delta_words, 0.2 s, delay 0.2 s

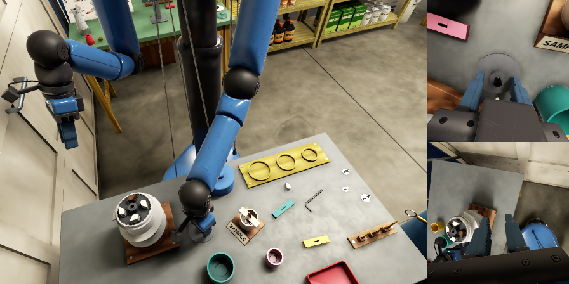R -386 495 391, -13 92 -38, -66 21 72, 27. L -65 787 265, 0 100 0, 68 0 -74, 47. Base. Camera 1620, -3 80 60, 100 3 0

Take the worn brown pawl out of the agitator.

R right 73 down 50 near 51 tipaway 11 ccw 16 tipleft 1 L right 25 up 62 away 18 cw 10 B500500500
